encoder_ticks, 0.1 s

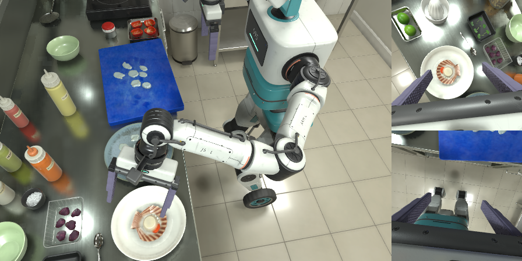R joints 125 23 -84 110 -53 96 -89, 301 -47 240, 0 0 -100, 0 -100 0, 128. L joints 99 56 -75 71 70 -98 81, 589 491 196, 32 22 -92, 91 -36 23, 128. Torso joints 358. Camera 486 762 885, -10 -56 -82, -99 17 0
3473,2310,1091,3295,1450,3143,1031,128,3176,2686,1195,2858,2844,938,2974,128,358

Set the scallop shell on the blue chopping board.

3474,2310,1091,3296,1450,3143,1031,128,3136,2664,1199,2785,2879,934,2937,120,358
